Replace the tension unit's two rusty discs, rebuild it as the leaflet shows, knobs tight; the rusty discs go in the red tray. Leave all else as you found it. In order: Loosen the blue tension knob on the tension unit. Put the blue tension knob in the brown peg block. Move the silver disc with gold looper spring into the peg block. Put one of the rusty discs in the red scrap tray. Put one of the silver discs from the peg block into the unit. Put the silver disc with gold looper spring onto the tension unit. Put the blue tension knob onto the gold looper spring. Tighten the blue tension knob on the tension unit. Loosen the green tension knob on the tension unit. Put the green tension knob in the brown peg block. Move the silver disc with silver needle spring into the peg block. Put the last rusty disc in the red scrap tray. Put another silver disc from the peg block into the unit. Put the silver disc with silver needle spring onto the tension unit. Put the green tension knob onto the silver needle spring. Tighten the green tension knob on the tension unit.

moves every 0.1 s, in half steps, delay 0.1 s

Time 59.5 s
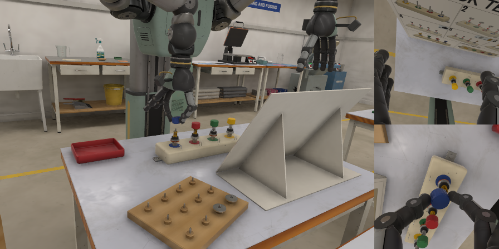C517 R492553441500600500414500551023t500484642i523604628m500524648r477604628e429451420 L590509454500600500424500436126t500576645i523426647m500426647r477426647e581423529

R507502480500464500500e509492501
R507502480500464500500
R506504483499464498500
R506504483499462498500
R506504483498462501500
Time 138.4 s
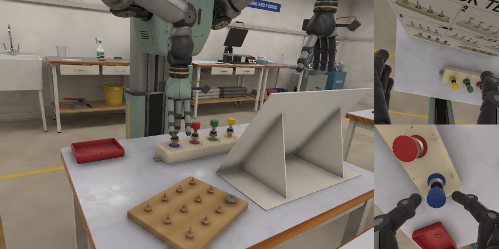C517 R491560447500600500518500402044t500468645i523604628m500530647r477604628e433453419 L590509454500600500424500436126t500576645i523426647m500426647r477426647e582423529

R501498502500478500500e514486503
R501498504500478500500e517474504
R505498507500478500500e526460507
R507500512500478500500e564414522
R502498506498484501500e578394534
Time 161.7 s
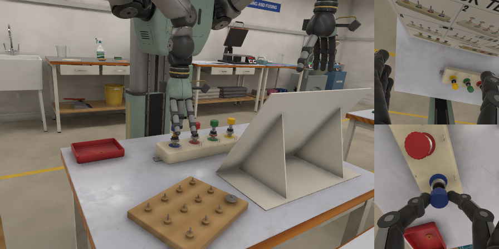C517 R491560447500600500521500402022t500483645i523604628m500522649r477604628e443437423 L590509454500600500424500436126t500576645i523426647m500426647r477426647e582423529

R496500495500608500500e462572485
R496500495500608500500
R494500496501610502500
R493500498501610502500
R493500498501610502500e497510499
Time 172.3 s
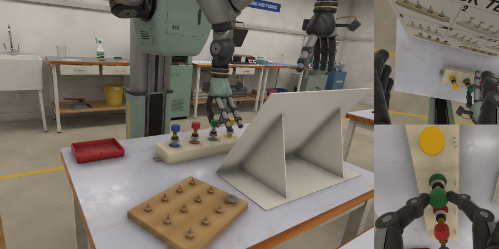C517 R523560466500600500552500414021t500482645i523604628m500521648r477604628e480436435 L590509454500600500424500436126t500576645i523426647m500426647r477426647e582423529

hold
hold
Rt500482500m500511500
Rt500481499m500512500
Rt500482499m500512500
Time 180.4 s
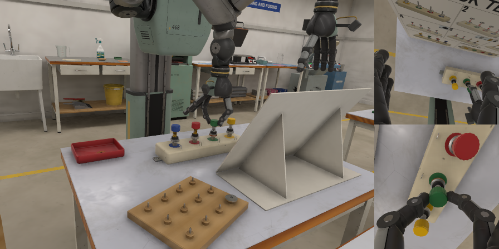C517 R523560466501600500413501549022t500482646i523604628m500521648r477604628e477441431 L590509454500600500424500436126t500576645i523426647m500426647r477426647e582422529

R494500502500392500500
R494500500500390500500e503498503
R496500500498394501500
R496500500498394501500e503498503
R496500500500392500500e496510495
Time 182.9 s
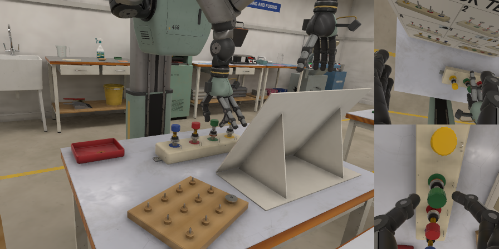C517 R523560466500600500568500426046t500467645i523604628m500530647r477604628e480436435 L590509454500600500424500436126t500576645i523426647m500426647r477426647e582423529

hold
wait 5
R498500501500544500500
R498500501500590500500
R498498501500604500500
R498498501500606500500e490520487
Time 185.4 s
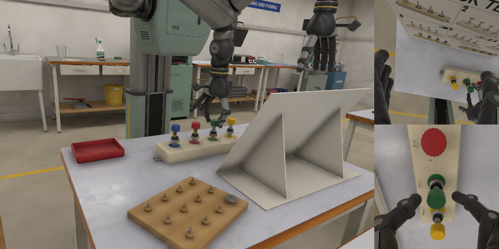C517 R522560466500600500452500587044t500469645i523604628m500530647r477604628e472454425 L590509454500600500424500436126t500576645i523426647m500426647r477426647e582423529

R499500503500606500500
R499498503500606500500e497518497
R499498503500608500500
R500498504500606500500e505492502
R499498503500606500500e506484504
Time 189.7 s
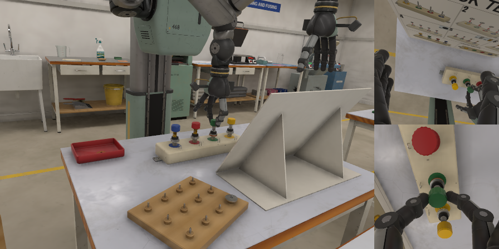C517 R523560466500600500447500585022t500481645i523604628m500520648r477604628e475446428 L590509454500600500424500436126t500576645i523426647m500426647r477426647e582422529

R494498500498392501500
R494498500498392501500e508480510
R494498500500394500500
R496498500499394498500e510476515
R496498500499394498500
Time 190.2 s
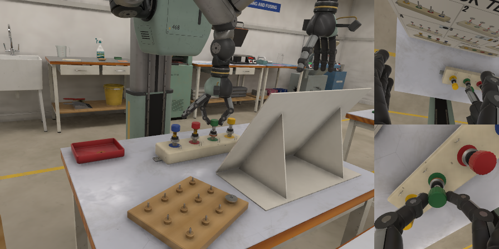C517 R523560466500600500400500499022t500481645i523604628m500520648r477604628e477441431 L590509454500600500424500436126t500576645i523426647m500426647r477426647e582423529

R496498500497394499500e499502498
R497498497498394501500
R497498497500394500500
R497498499499394498500e497504497
R499498498499394498500
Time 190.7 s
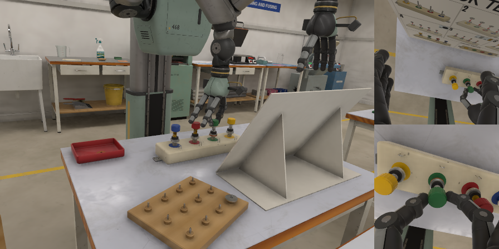C517 R523560466499600500448500415022t500481645i523604628m500520648r477604628e479437433 L590509454500600500424500436126t500576645i523426647m500426647r477426647e582423529

R499498498500392500500
R500498500499392498500
R500498500499392498500
R500496500500400500500
R501496502500440500500
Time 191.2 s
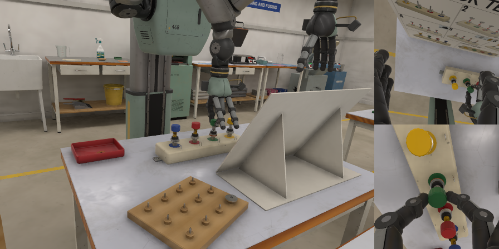C517 R523560466500600500546500411022t500481645i523604628m500520648r477604628e480435435 L590509454500600500424500436126t500576645i523426647m500426647r477426647e582423529

R501498502
hold
R501498502500500500500
hold
Rt500489500m500510500
Rt500481499m500512500
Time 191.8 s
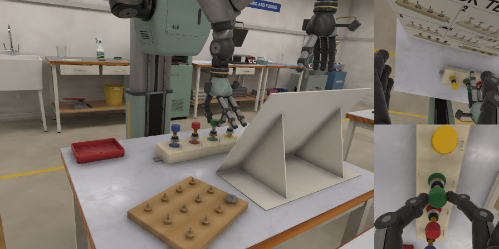C517 R523560466500600499568500427022t500481645i523604628m500520648r477604628e481434436 L590509454500600500424500436126t500576645i523426647m500426647r477426647e582423529

Rm500512500
Rt500486499m500508499
R498498501t500498500m500501499
Rt500504501m500498499
Rt500506501
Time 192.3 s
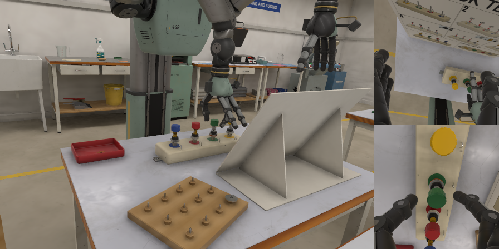C517 R523560466500600500568500426052t500463644i523604628m500532647r477604628e481434436 L590509454500600500424500436126t500576645i523426647m500426647r477426647e582423529

hold
hold
hold
hold
R498498501500546500500
R498498501500590500500e490516487
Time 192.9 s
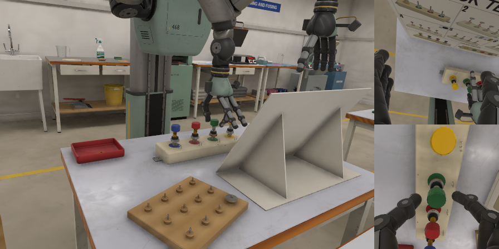C517 R523560466500600500568500426044t500468645i523604628m500530647r477604628e481433436 L590509454500600500424500436126t500576645i523426647m500426647r477426647e582422529

R498500501500606500500
R498500501500606500500
R499498503500608500500e490522485
R498498501500606500500
R498498501500608500500
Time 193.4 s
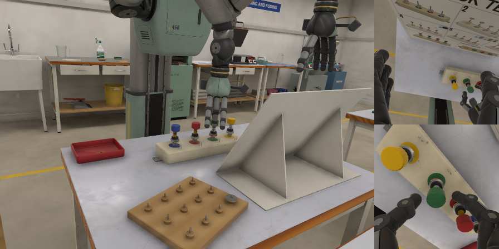C517 R523560466500600500481500402044t500469645i523604628m500530647r477604628e478439432 L590509454500600500424500436126t500576645i523426647m500426647r477426647e582423529

R498500501500608500500e490522487
R498498501500606500500
R499498503500606500500
R496500501500608500500e495520493
R497500503500608500500
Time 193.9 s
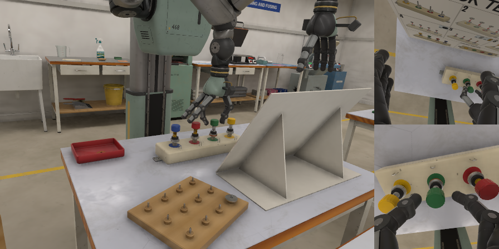C517 R523560465500600500406500465044t500469645i523604628m500530647r477604628e475445429 L590509454500600500424500436126t500576645i523426647m500426647r477426647e582423529

R499498503500608500500
R499498503500606500500
R498498501500606500500e493518492
R497498503501606502500
R500498504501608502500
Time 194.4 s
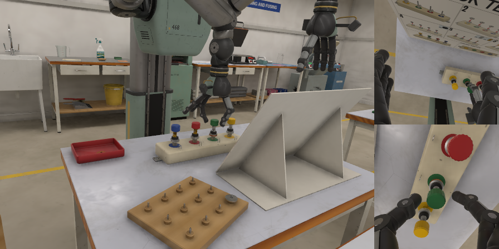C517 R522560465500600500421500561044t500469645i523604628m500530647r477604628e473450426 L590509454500600500424500436126t500576645i523426647m500426647r477426647e582423529

R499500503500608500500e496518495
R499500503500606500500
R499498503500606500500
R499498503500608500500e496518495
R499500503500606500500
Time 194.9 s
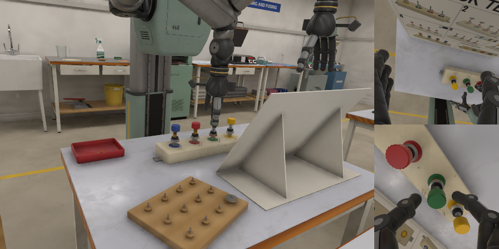C517 R522560466500600500510500599044t500469645i523604628m500530647r477604628e472455425 L590509454500600500424500436126t500576645i523426647m500426647r477426647e582423529

R501500502500606500500
R499498503500608500500e497516497
R501498502500606500500e503490501
R501498502500604500500e503488501
R501498502500606500500
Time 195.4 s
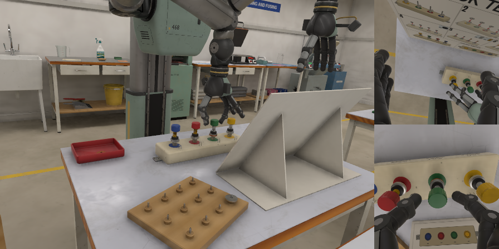C517 R523560466500600500590500544044t500469645i523604628m500530647r477604628e471458424 L590509454500600500424500436126t500576645i523426647m500426647r477426647e582423529

R499498503501608502500e496516495
R498498501500608500500
R499500503500598500500
R501500502500562500500
R499498503500522500500e500500500
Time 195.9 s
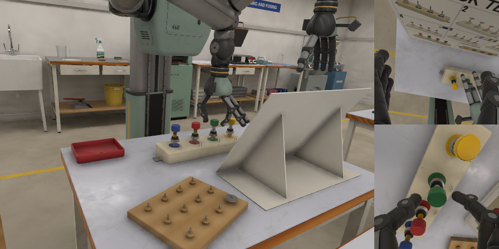C517 R523560466500600500586500449044t500469645i523604628m500530647r477604628e471461424 L590509454500600500424500436126t500576645i523426647m500426647r477426647e582423529

R499498503
hold
Rt500510500m500491500
Rt500514500m500488500
Rt500512500m500488500
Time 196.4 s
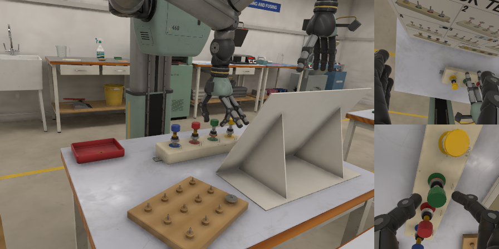C517 R523560466500600500581500441041t500470645i523604628m500528647r477604628e471461424 L590509454500600500424500436126t500576645i523426647m500426647r477426647e581423529

hold
Rt500506499m500494499
Rt500508498m500491498
Rt500511497m500487496
Rt500513497m500484495
Rt500514495m500482493
Rt500515494
R500498500
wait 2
R500498500500456500500
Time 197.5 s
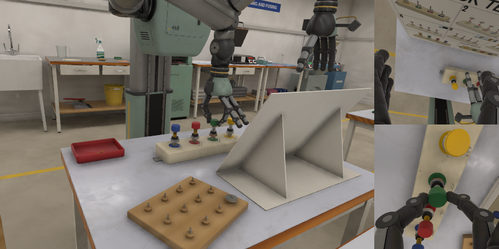C517 R523560466500600500581500441022t500481646i523604628m500520648r477604628e471461424 L590509454500600500424500436126t500576645i523426647m500426647r477426647e581423529

R501498502500410500500e505484502
R499498503499394498500
R499498503499392498500
R499498503500394500500e503482503
R499498503500392500500
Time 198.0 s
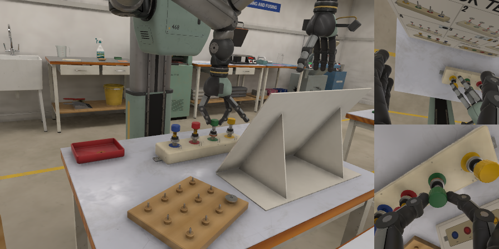C517 R523560466500600500598500520022t500481645i523604628m500520648r477604628e471458424 L590509454500600500424500436126t500576645i523426647m500426647r477426647e582423529

R500498504500392500500
R498498505498392501500e511482506
R497498503500392500500
R497498503500394500500e504480505
R495498504500394500500
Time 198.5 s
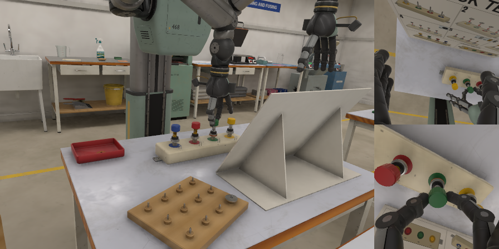C517 R523560466500600500534500594022t500481645i523604628m500520648r477604628e472453425 L590509454500600500424500436126t500576645i523426647m500426647r477426647e582422529

R495498504498394501500
R495498504498394501500e509480507
R495498504500392500500
R494498502500392500500
R494498502500392500500e508478510
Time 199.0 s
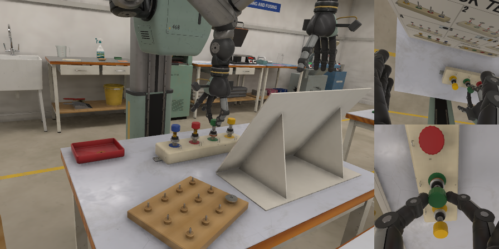C517 R523560466500600500438500579022t500481645i523604628m500520647r477604628e474448427 L590509454500600500424500436126t500576645i523426647m500426647r477426647e582422529

R494498500498394501500
R494498500498392501500
R496500500500392500500
R496500500500392500500e509478512
R496498500497394499500
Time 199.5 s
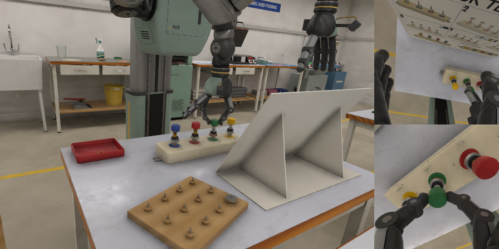C517 R523560466500600500401500489022t500481645i523604628m500520647r477604628e476443430 L590509454500600500424500436126t500576645i523426647m500426647r477426647e582422529

R496498500497394499500
R497498499500392500500
R497500499500394500500e500500500
R497498499499394498500
R497498499499394498500e504496505
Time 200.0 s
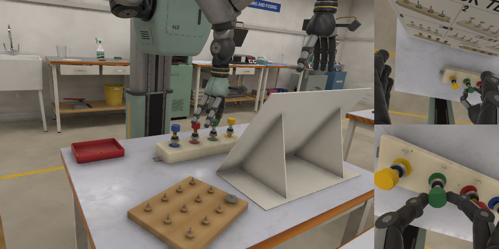C517 R523560466500600500448500414022t500481645i523604628m500520647r477604628e478438433 L590509454500600500424500436126t500576645i523426647m500426647r477426647e582423529

R499500498498392501500e501506497
R500498500498394501500
R500498500499394498500
R500500500499400498500
R500498500500438500500
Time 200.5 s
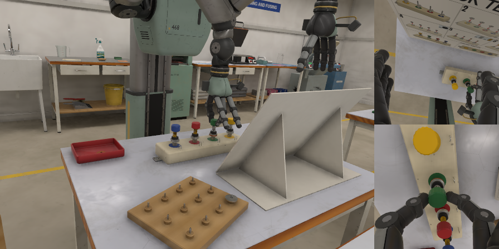C517 R523560466500600500553500415022t500481645i523604628m500520647r477604628e479437434 L590509454500600500424500436126t500576645i523426647m500426647r477426647e582423529

hold
R501500502500498500500
hold
Rt500490500m500510500
Rt500481499m500512500
Rt500482498m500512500
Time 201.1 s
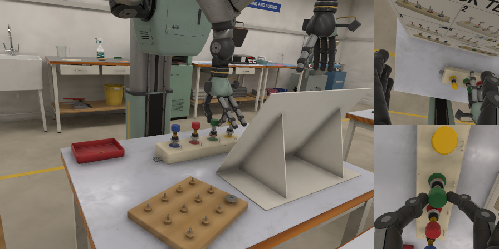C517 R523560466500600500568500427028t500478645i523604628m500523647r477604628e480435435 L590509454500600500424500436126t500576645i523426647m500426647r477426647e582423529

Rt500485499
R498498501t500498500m500501500
Rt500503501m500498500
Rt500506501
hold
